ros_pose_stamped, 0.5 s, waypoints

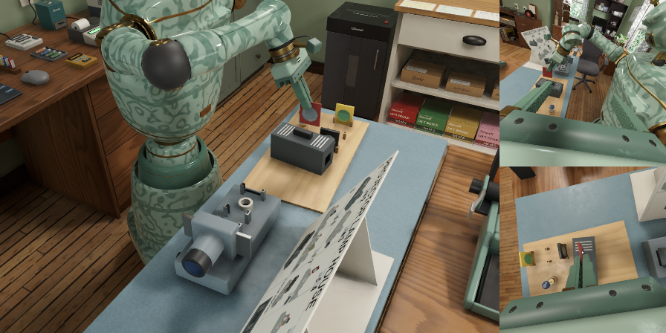R 536 -100 186, 45 5 -89, 8 -100 -2, 3. L 368 194 356, -1 -95 -30, -100 0 3, 110. Base. Camera 896 -989 737, -40 68 -62, 87 50 -1
right_pose: {position: {x: 0.5356, y: -0.1001, z: 0.1860}, orientation: {x: -0.973, y: -0.035, z: -0.229, w: 0.017}}
right_gripper: {position: 0.0027}
left_pose: {position: {x: 0.3679, y: 0.1940, z: 0.3562}, orientation: {x: 0.578, y: -0.563, z: 0.409, w: 0.426}}
left_gripper: {position: 0.1100}
base: {forward: 0.0000, left: 0.0000, turn_left: 0.000}

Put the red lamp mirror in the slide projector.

right_pose: {position: {x: 0.5051, y: -0.3036, z: 0.1734}, orientation: {x: -0.973, y: -0.034, z: -0.230, w: 0.009}}
right_gripper: {position: 0.0003}
left_pose: {position: {x: 0.3678, y: 0.1937, z: 0.3562}, orientation: {x: 0.578, y: -0.563, z: 0.409, w: 0.426}}
base: {forward: 0.0000, left: 0.0001, turn_left: 0.000}
